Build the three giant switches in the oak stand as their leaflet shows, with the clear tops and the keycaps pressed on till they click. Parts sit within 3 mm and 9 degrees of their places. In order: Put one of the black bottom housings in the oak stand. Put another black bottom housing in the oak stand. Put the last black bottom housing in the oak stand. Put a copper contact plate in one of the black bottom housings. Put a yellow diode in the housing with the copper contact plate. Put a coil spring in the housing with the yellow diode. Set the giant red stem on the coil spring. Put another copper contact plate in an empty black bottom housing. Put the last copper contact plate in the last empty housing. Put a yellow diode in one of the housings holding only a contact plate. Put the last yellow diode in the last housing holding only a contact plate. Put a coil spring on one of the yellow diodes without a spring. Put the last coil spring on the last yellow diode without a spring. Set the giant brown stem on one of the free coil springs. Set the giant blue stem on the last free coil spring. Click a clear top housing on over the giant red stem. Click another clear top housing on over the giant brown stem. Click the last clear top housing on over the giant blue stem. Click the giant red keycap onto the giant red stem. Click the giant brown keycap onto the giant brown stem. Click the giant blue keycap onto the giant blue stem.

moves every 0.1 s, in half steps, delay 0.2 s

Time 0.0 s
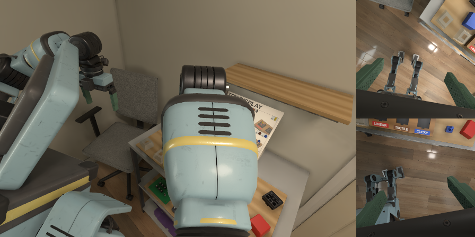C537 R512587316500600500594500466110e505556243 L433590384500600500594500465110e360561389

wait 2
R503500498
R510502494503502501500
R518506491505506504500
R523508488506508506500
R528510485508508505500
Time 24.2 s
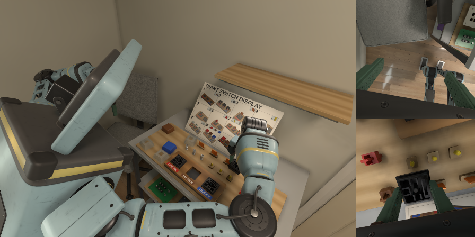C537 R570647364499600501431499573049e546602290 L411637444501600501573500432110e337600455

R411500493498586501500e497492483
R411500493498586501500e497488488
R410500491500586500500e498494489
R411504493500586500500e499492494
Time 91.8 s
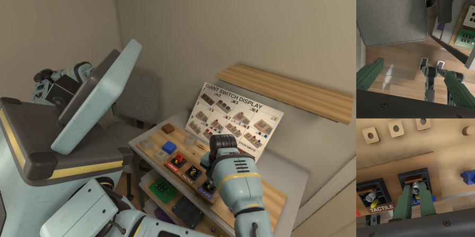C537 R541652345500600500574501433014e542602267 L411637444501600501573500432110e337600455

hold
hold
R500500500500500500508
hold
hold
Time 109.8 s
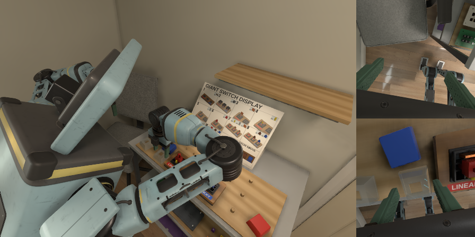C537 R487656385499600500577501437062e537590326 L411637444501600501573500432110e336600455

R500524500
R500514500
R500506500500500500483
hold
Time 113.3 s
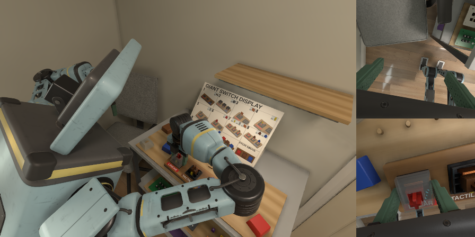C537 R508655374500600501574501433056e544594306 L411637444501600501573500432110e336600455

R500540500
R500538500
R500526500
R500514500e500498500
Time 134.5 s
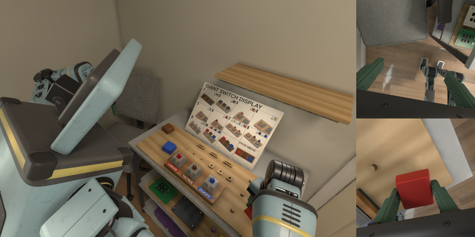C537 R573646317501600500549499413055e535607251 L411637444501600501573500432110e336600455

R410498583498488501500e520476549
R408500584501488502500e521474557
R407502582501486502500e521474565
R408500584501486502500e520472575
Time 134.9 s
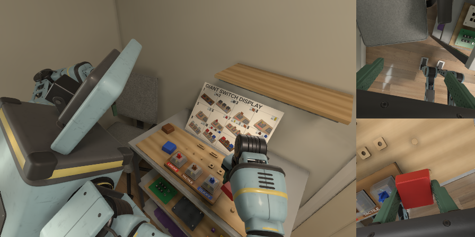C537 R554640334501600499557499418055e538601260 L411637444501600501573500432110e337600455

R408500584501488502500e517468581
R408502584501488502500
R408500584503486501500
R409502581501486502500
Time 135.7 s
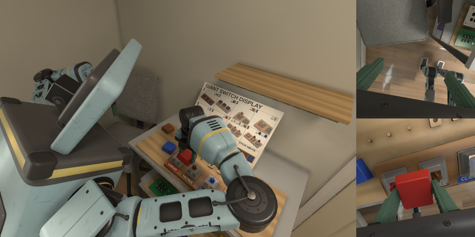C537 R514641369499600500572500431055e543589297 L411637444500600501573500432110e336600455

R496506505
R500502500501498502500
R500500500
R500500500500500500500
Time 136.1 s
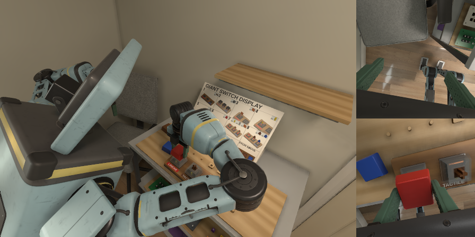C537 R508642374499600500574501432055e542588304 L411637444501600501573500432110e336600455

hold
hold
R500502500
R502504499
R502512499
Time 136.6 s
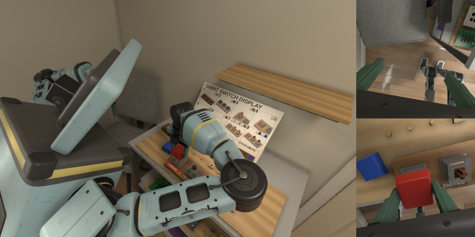C537 R508642374499600501574501433055e542588304 L411637444501600501573500432110e336600455

R500518500
R500520500
R501516502
R501514502
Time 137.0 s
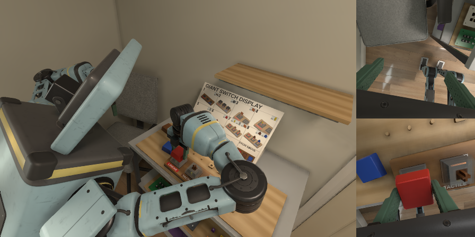C537 R508644374499600501574501433055e543589304 L411637444501600501573500432110e336600455

R500520500
R500526500
R500530500
hold
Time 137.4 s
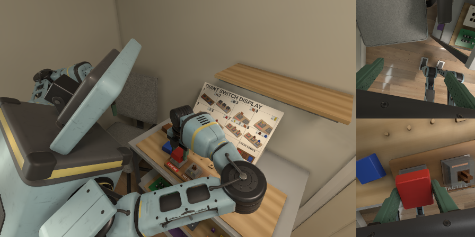C537 R508645374500600501574501433055e543590304 L411637444501600501573500432110e336600455

hold
R501520502
R500510500
R500504500
R500500500
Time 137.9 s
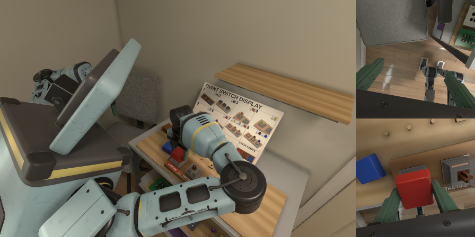C537 R508645374500600501574501433055e543590305 L411637444501600501573500432110e336600455

hold
hold
R500500500500500500510
hold
hold
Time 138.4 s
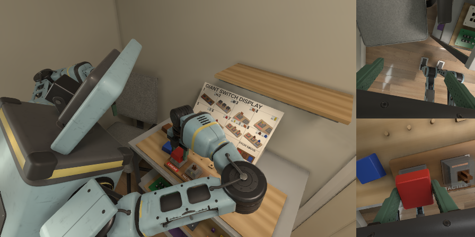C537 R508645374499600501574501433055e543590304 L411637444501600501573500432110e336600455

hold
R500492500e496486498
R500476500e495482499
R500466500
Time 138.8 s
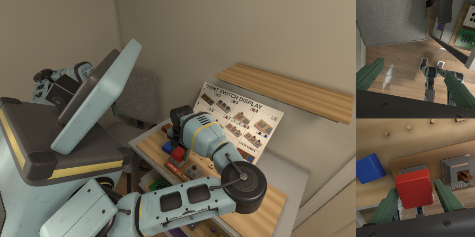C537 R508645374499600501574501433065e543590304 L411637444501600501573500432110e336600455

R500468500
R497478514500502500503
R491490536
R484498566500502500500
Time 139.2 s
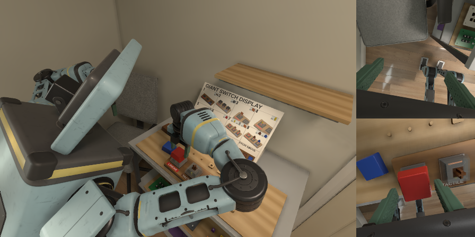C537 R508640374499600501574501433065e542587304 L411637444501600501573500432110e336600455

R476500599500504500500
R471500621500506500500e458488615
R468502627500506500500e447490617
R468506627500506500500
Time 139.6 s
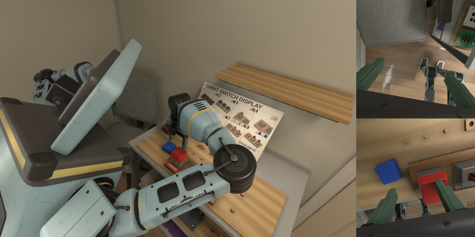C537 R505638388499600501573501431068e539586317 L411637444501600501573500432110e337600455

R469518626
R469540626502504499500
R472568623503506501500
R477572601e429550583
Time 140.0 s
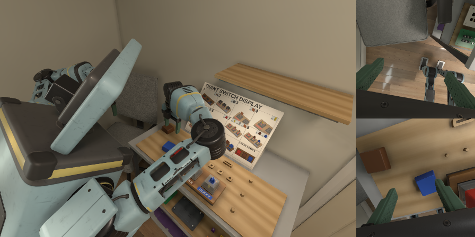C537 R498640415498600499570501428068e526586342 L411637444501600501573500432110e337599455

R486554565502502499500e446532554
R492528533
R499512510502502499500
hold
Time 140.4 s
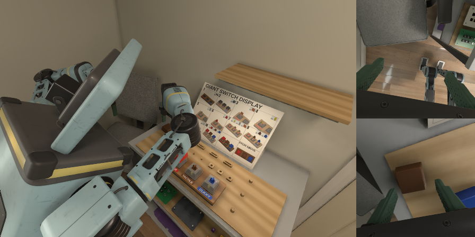C537 R493653436498600500568501427068e511595360 L411637444501600501573500432110e337600455

R503500501
hold
hold
hold
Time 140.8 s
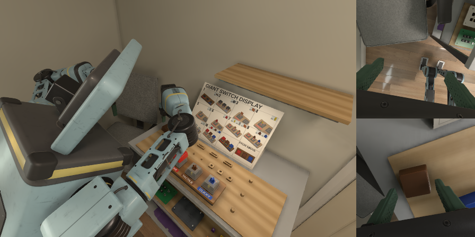C537 R493654437498600500567501426068e510596361 L411637444501600501573500432110e337600455

R500508500
R500518500500498500500
R500530500
R500534500
R500528500
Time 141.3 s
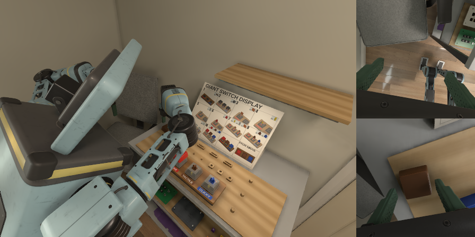C537 R493656437498600500568501426068e510597361 L411637444501600501573500432110e336600455

R500520500
R500512500
R500504500500500500476
hold
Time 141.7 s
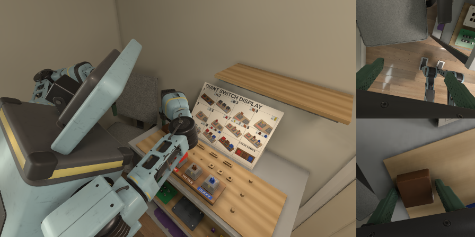C537 R493662437498600500568501427068e511601362 L411637444501600501573500432110e336600455

hold
R500500500
R500498500
R500488500
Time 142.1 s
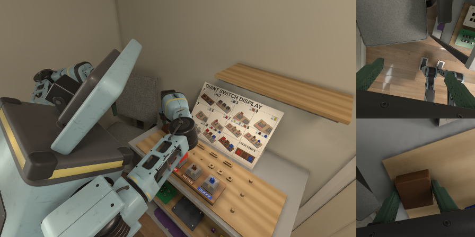C537 R493662437498600500568501427056e511601362 L411637444501600501573500432110e336600455

R501474497
R507446481
R514418461e529446466
R528404431500498500500e550432439
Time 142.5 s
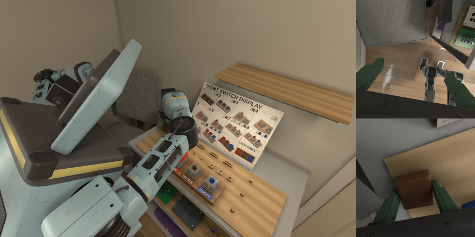C537 R493659436498600500568501427056e511600361 L411637444501600501573500432110e336600455

R539412403500496500500
R546438390498496501500
R547466385498496501500
R547488385e565492395
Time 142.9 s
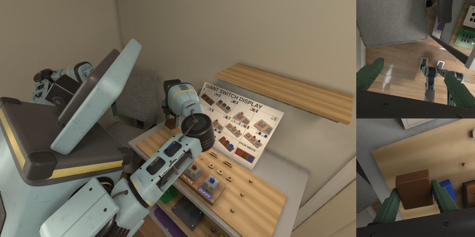C537 R500640420499600502569502428056e521588349 L411637444501600500573500432110e336600455

R548498386498496501500e556494391
R547502385497496499500
R547502385497496499500
R548502386498496501500
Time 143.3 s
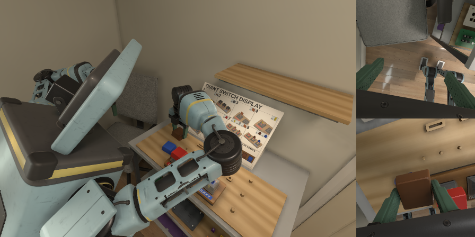C537 R510637396499600501571502430056e535585326 L411637444501600500573500432110e336600455

R546502388498496501500e524516382
R544500391e513512387
R539502403497498499500
R528508434
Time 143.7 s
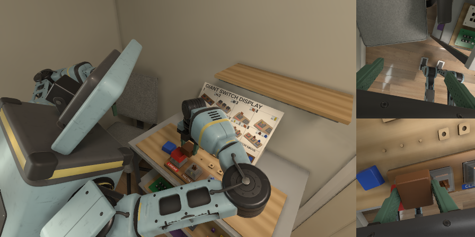C537 R520637372499600501573501432056e543588301 L411637444501600500573500432110e336600455

R516514465500498500500
R506520487
R502522496
R500516500
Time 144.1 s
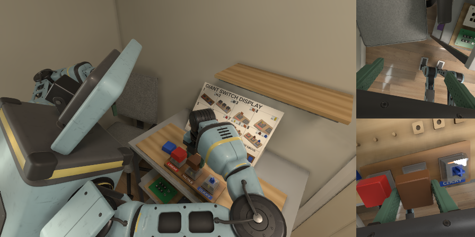C537 R525639360499600501574501433056e543591285 L411637444501600501573500432110e336600455

hold
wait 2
R500502500
R503506501
R503514501
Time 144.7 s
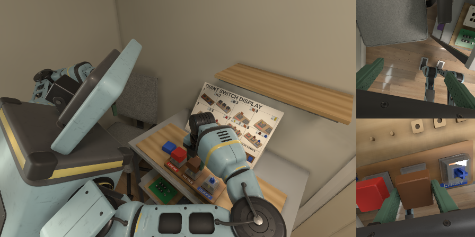C537 R525642360499600501574501433056e544593284 L411637444501600501573500432110e336600455

R500518500
R500518500
R500516500
R500516500
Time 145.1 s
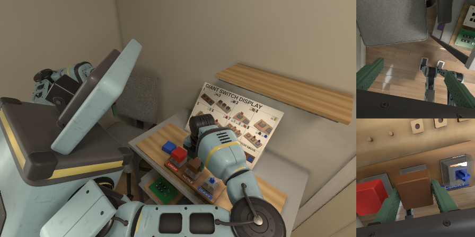C537 R525644360499600501574501433056e544594284 L411637444501600501573500432110e336600455

R500520500
R501524502
R501530502
hold
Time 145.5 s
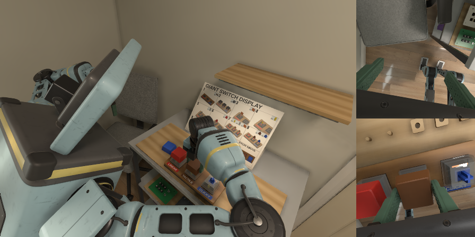C537 R525646360500600501574501433056e544595284 L411637444501600501573500432110e336600455

hold
R502520499
R502510499
R500504500
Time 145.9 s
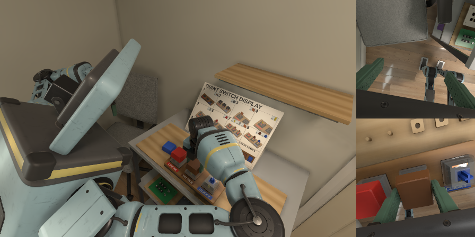C537 R525646360500600501574500433056e544595285 L411637444501600501573500432110e336600455

R500500500
hold
hold
R500500500500500500510
hold
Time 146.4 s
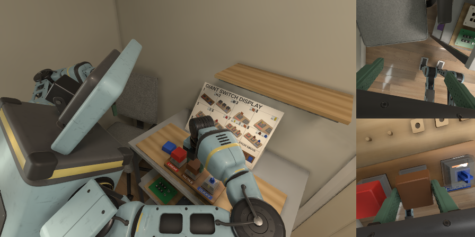C537 R525645360499600501574501433056e544595284 L411637444501600501573500432110e336600455

hold
hold
R500492500
R500478500e497486502
R500468500e495480503
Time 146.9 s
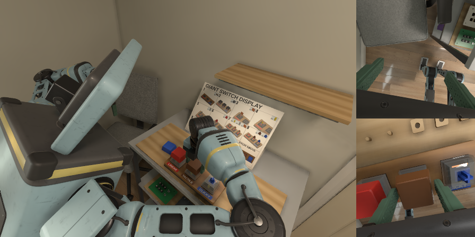C537 R525645360499600501574501433066e544595284 L411637444501600501573500432110e336600455

R500466500
R492476510500498500503
R482488528500496500500
R462498553500496500500
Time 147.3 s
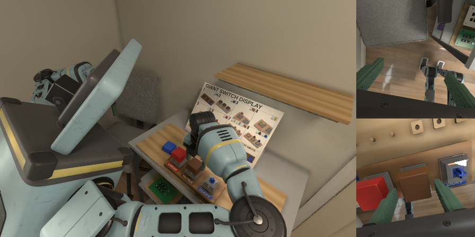C537 R525640360499600501574501433066e544592284 L411637444501600501573500432110e337600455

R442500582500494500500
R429500599500490500500e485474617
R425500604500490500500e474476623
R427500603500490500500e467482619
